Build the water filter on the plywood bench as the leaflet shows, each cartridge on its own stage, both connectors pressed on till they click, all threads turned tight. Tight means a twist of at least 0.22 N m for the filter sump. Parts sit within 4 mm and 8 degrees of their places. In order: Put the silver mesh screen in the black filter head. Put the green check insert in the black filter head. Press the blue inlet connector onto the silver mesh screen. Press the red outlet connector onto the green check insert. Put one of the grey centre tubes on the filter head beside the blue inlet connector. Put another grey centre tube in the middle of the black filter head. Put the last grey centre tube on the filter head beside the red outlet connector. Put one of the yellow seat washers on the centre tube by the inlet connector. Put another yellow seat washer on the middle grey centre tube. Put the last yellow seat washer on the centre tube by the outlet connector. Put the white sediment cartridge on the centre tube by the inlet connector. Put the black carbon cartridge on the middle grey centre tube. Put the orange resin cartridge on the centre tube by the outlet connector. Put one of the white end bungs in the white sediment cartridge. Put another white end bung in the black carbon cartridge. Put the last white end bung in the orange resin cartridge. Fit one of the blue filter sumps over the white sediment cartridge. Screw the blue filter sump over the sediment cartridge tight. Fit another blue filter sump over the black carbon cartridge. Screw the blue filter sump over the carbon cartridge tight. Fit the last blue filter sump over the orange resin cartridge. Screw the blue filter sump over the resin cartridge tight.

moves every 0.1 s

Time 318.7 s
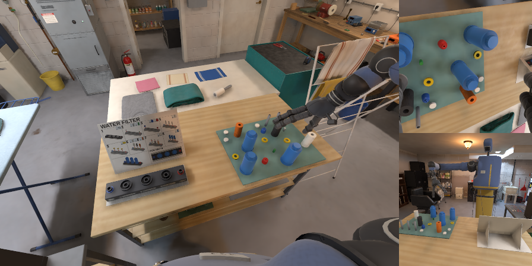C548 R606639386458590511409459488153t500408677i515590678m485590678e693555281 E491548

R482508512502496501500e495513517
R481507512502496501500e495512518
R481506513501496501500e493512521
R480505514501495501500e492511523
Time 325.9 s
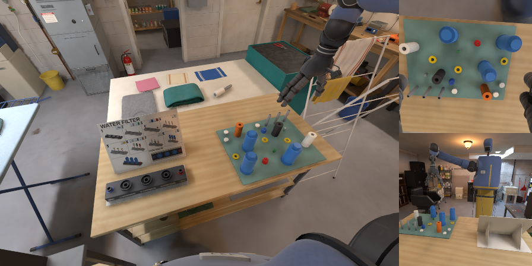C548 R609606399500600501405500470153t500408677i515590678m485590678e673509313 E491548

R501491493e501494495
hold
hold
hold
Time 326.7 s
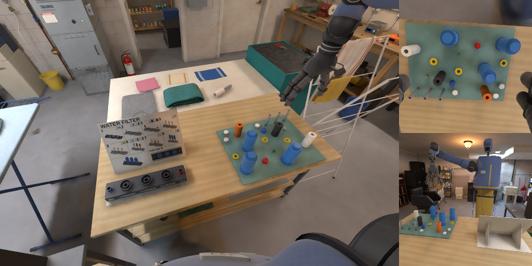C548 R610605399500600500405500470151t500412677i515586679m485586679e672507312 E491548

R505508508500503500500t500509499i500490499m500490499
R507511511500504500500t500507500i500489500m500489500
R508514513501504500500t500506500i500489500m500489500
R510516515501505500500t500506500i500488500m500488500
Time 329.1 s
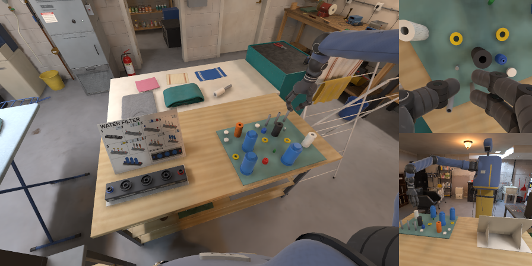C548 R640659445499600499402500518014t500481674i515517676m485517676e655536344 E491548

R507525511501504499500e486520516
R506526511501504500500i500504501m500504501e488525514
R506527509501503500500e489530513
R506527507501503500500e488526513
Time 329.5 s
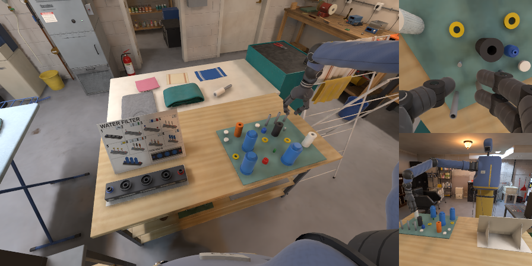C548 R644673451500600499403500524028t500474677i515524678m485524678e651545349 E491548

R504527506
R502524504501501499500
R501521502501501499500
R501516501
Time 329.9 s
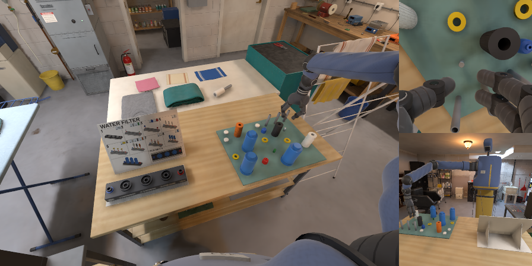C548 R646686453500600499403500526028t500474677i515524678m485524678e647553353 E491548

R500512500501501500500
R499507499
R499503499
R499501498
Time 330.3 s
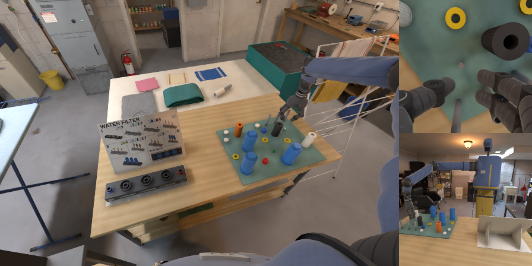C548 R646690454500600500404500527028t500474677i515524678m485524678e646556353 E491548

R499502498
R499502499
R499502499
hold
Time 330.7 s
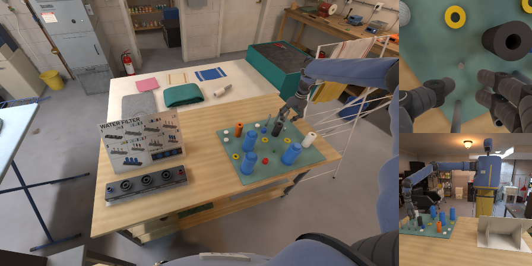C548 R646692454500600500404500527028t500474677i515524678m485524678e645557354 E491548

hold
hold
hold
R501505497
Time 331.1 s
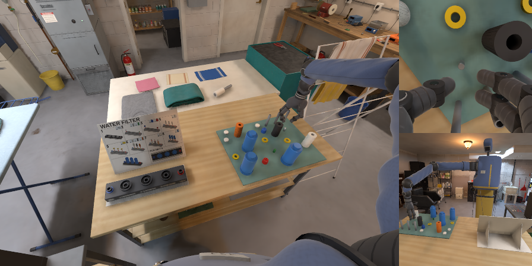C548 R646692454500600500404500527028t500474677i515524678m485524678e645557354 E491548

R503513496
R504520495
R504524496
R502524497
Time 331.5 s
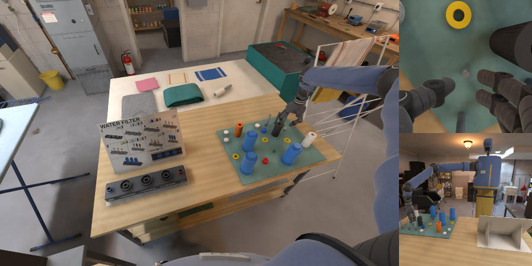C548 R648702453500600500404500527028t500474677i515524678m485524678e644562354 E491548

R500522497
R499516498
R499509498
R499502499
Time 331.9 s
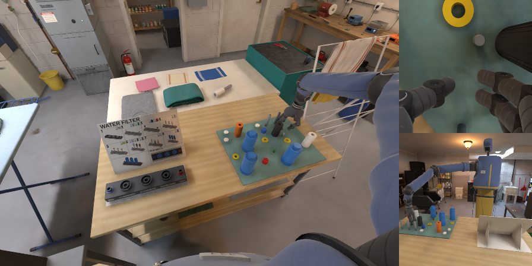C548 R648709453500600500404500527028t500474677i515524678m485524678e641568355 E491548

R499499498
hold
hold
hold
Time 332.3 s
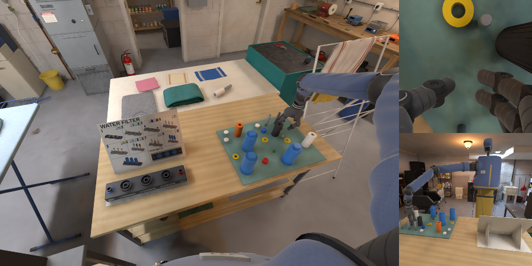C548 R648709453500600500404500527028t500474677i515524678m485524678e642568355 E491548

R499495498
R499491498
R499487498e495496505
R499482498500499500500
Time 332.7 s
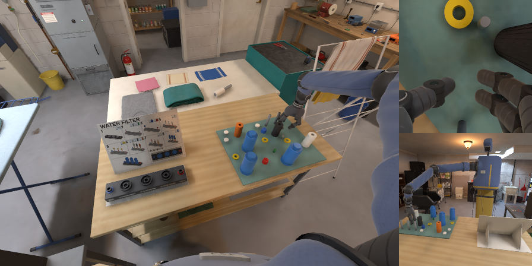C548 R648706453500600500404500527028t500474677i515524678m485524678e643565355 E491548

R498471497500497500500
R497461495500494500500
R496457493500489500500
R494459491499485500500
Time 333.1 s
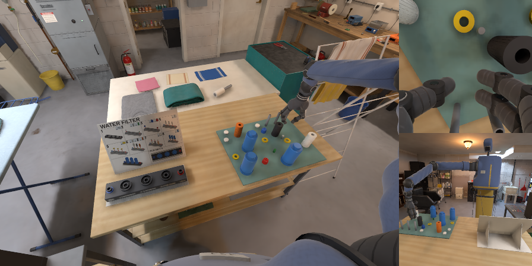C548 R647692451500600501401500517028t500474677i515524678m485524678e649555351 E491548

R494467489499483500500
R493476490499482500500e504493497
R493482490499482500500e504498497
R493487490499482500500e502496499
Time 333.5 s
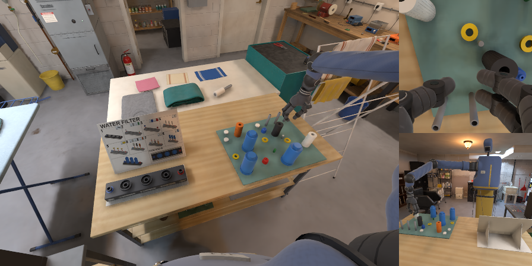C548 R644680447500600500401500487028t500474677i515524678m485524678e654548347 E491548

R493490489500482500500
R493491489500482500500
R493493489500482500500e502502499
R493495490500482500500e502506497
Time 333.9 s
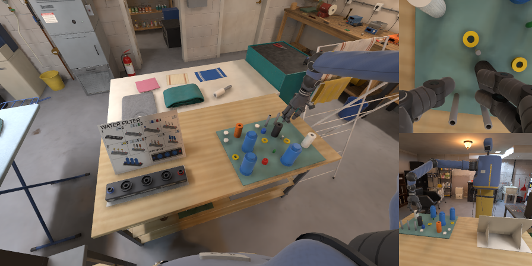C548 R642679443500600500407500463028t500474677i515524678m485524678e657547343 E491548

R494499490500483500500e502505498
R494501489499483500500
R493501490499482500500
R492507489500482500500
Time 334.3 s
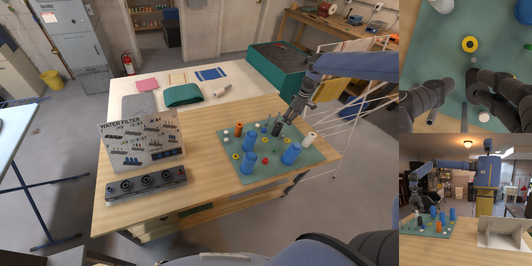C548 R639679439500600500421500439028t500474677i515524678m485524678e659546341 E491548

R493513489500482500500
R493520490500483500500
R495529492500487500500
R497533495500491500500
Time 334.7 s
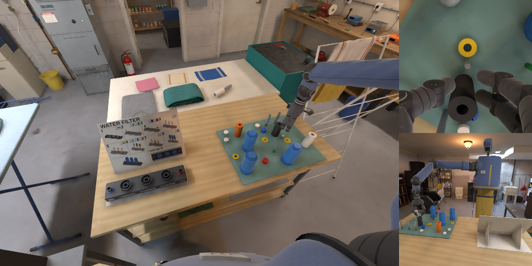C548 R637690436500600499439499420028t500474677i515524678m485524678e659549342 E491548

R498526496501495500500
R498514498e495507505
R499507497e495504506
R499503498500500500500e495507505
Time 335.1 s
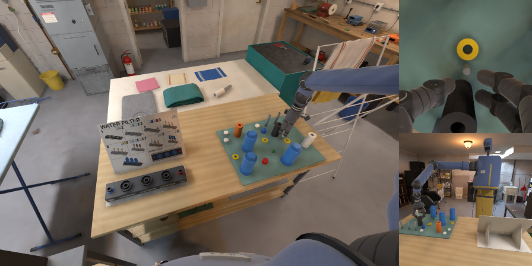C548 R637699435500600500442500419028t500474677i515524678m485524678e657553343 E491548

R499502498e496508505
Re497507504
hold
hold
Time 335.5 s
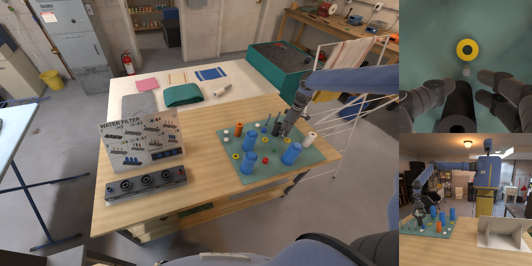C548 R637698435500600500442500419028t500474677i515524678m485524678e657552343 E491548

R499506499
R499513499
R499518499
R499519499
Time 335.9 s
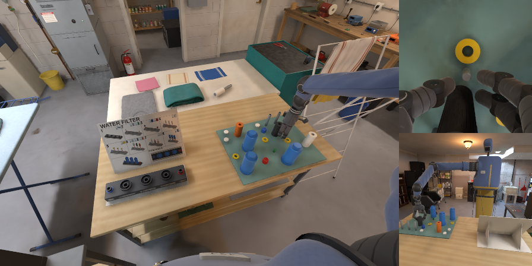C548 R637705435500600499442499419028t500474677i515524678m485524678e655556345 E491548

R499514499
R499508498
R499502499
hold
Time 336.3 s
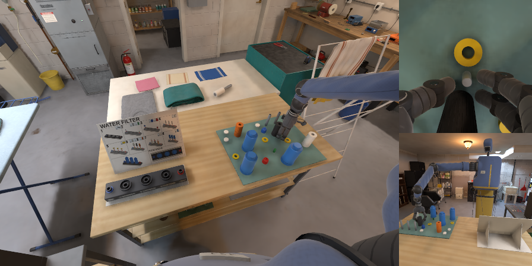C548 R636709435500600500442500419028t500474677i515524678m485524678e654559346 E491548

hold
hold
Rt500505500i500495500m500495500
hold
Rt500505500i500495500m500495500
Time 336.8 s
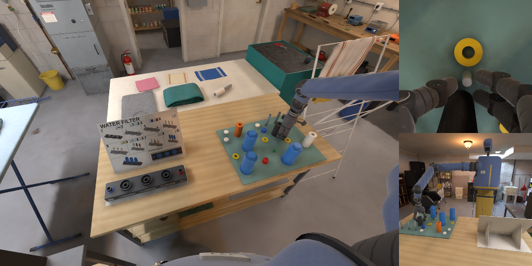C548 R637709435500600500442500419020t500479677i515521678m485521678e654559346 E491548

Rt500505500i500495500m500495500
Rt500505500i500495500m500495500
Rt500505500i500495500m500495500
Rt500505500i500495500m500495500
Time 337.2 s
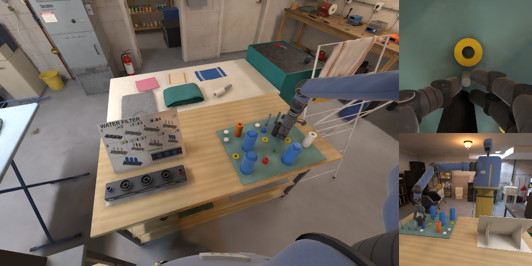C548 R637708435500600500442500419009t500484677i515515678m485515678e654559346 E491548

Rt500505500i500495500m500495500
Rt500499500i500500499m500495500
Rt500499500m500495500
Rt500502499i500498499m500498500
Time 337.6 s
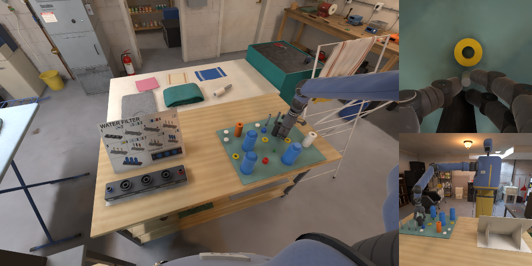C548 R637708435500600500442500419007t500484677i515515678m485511678e654559346 E491548

Rt500506498i500496499m500499499
hold
Ri500495499m500499499
hold
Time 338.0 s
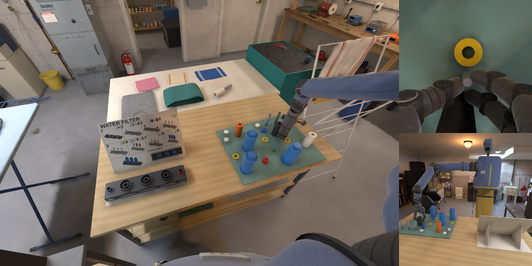C548 R637709435500600500442500419003t500487676i515515678m485509677e654559346 E491548

Rt500503499
hold
hold
R499493498
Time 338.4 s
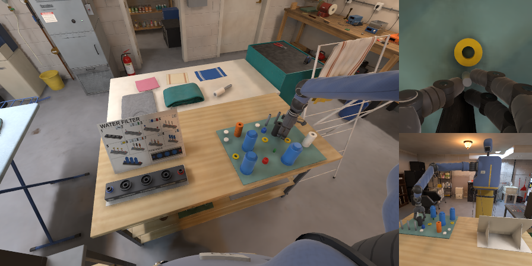C548 R636708435500600500442500419003t500487676i515515679m485509677e654559346 E491548

R499486498
R500474499e505499495
R499463499e507493493
R499451498
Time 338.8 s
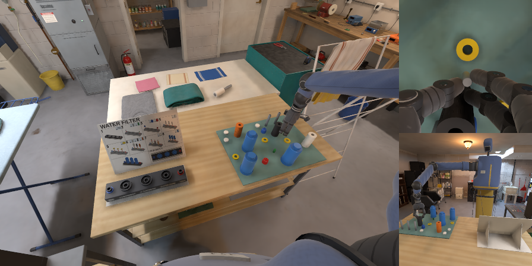C548 R636697435500600500442500419003t500487676i515515679m485509677e658556342 E491548

R497442498
R489441495
R480447492499501500500e504479495
R467455489499502500500e500482499
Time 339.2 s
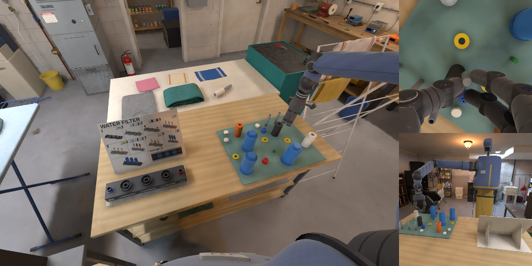C548 R630673433500600501441501419003t500487676i515515679m485509677e663546337 E491548

R457465484499503500500e497484502
R447476480499504500500e494488506
R439483477499504500500e491491509
R435490476499504500500e487496514
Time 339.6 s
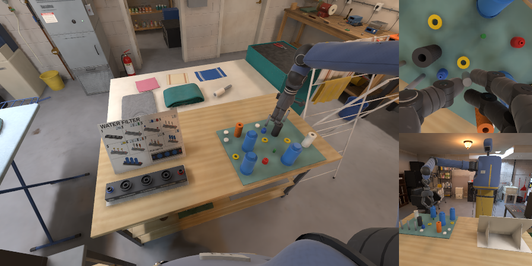C548 R607663424500600501436501423003t500487676i515515679m485509677e662538337 E491548

R435497476499505500500e486501516
R434500476499505501500e483502519
R435504475499504501500e480505521
R434503476499504501500e477504523
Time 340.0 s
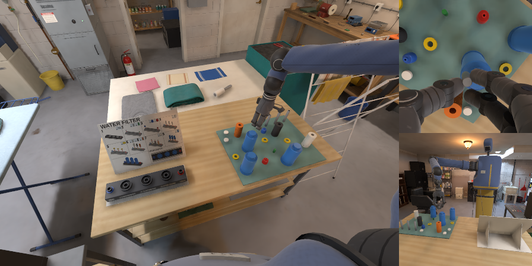C548 R579664414501600501431501428003t500487676i515515679m485509677e655539345 E491548

R435503475499504501500e473504525
R436503475499504501500e470504526
R436503476500505501500e468505526
R435503476500505501500e464506527
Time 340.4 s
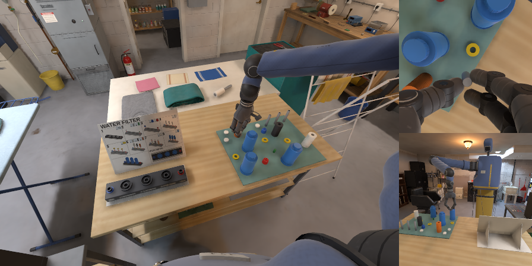C548 R555666405500600500427501432003t500487676i515515679m485509677e642540356 E491548

R436503475500504500500e463507527
R436503475500504501500e461507526
R435503476499504501500e457507526
R436504475499504500500e452509526
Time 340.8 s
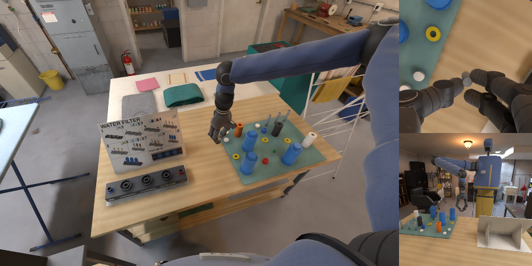C548 R524668393501600500422500438003t500487676i515515679m485509677e623541369 E491548

R435502476500504500500e451510524
R435502476500504501500e448507522
R436504475500505501500
R435502476500505501500
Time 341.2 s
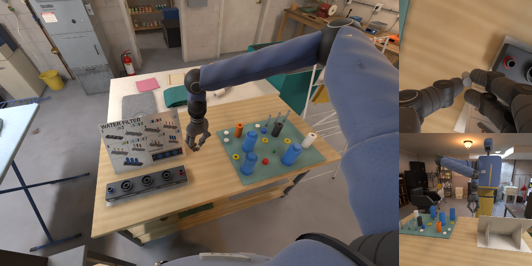C548 R496671382500600500418500443003t500487676i515515679m485509677e599545379 E491548

R436504475500504501500e443511514
R436503476500504500500
R437502476500504500500
R436501475500504501500e440510506
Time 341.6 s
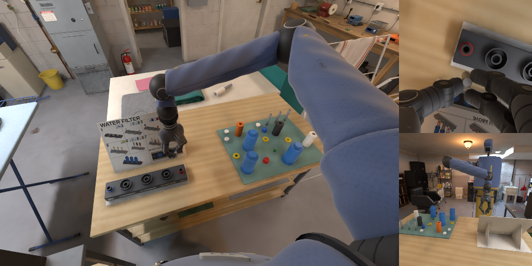C548 R468670372501600500414500449003t500487676i515515679m485509677e571547384 E491548

R437504475500504501500e440509503
R436503476501505501500
R436504475500505501500
R436502476500504501500
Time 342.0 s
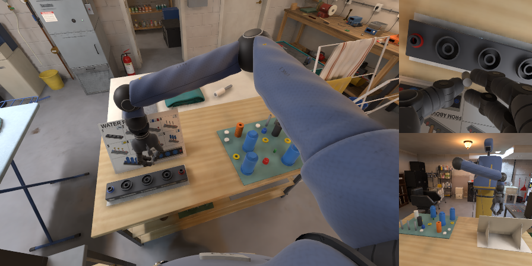C548 R440673362500600499411500455003t500487676i515515679m485509677e543553384 E491548

R437504476500504500500e436510489
R436503476501504500500e437508486
R436503476501504501500e438510483
R438505475501504501500e441513480
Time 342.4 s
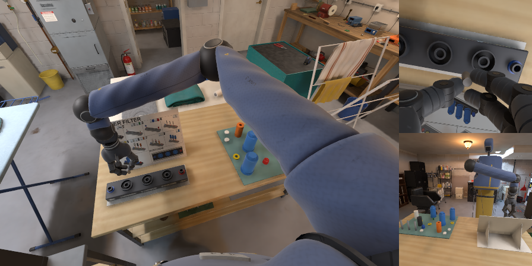C548 R416676353501600499408500460003t500487676i515515679m485509677e515558378 E491548

R439504477501504501500e441506477
R445514478500504501500t500502500i500494498e446506476
R454519482501503501500e455510477
R470523489501502501500e471515483
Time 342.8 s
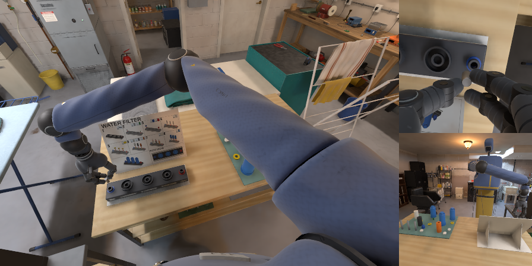C548 R391682343501600500406501466003t500486677i515515679m485509677e491561367 E491548

R485524494
R495517498
R500510499
R502504500
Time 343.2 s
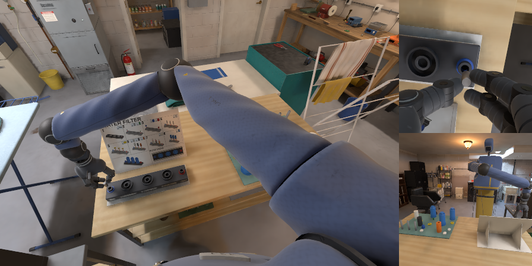C548 R388690342501600500406500466004t500486677i515514679m485509677e486566364 E491548

hold
hold
hold
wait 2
R502499499
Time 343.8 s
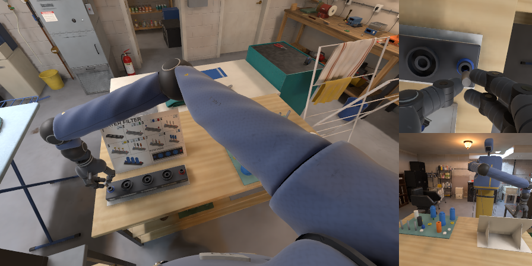C548 R388690342500600500406500466004t500486677i515514679m485509677e487566364 E491548

R502499499500501500500
hold
hold
R501505499
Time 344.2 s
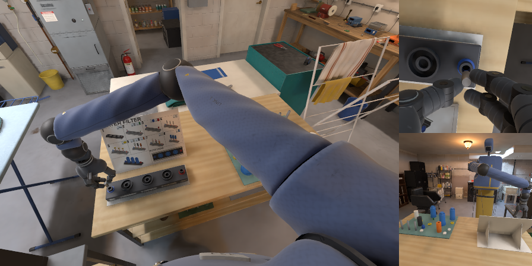C548 R388690342500600500406500467004t500486677i515514679m485509677e487566364 E491548

R501512498
R501513498
R500510500
R500508500
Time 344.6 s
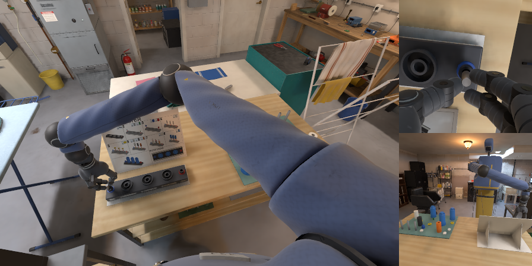C548 R388695342500600500406500467004t500486677i515514679m485509677e486570363 E491548

R501506499
R501506499
R501506499
R501506499t500504498i500495498
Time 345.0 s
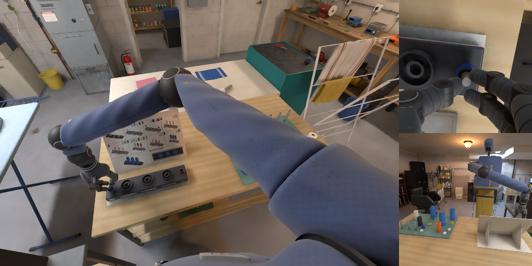C548 R388698342500600500406500467004t500486677i515514679m485509677e486572363 E491548

R500505500
hold
R501500499
hold
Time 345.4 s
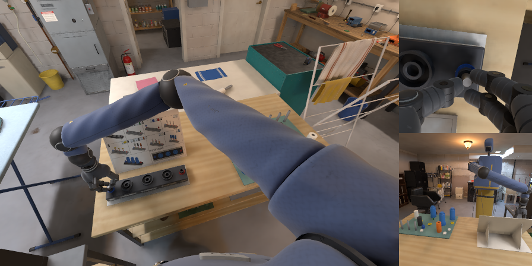C548 R388700342500600500406500467003t500487677i515515678m485509677e486573363 E491548

hold
Rt500502500i500496499
Rt500501500i500499500
Rt500499500i500501500m500501500
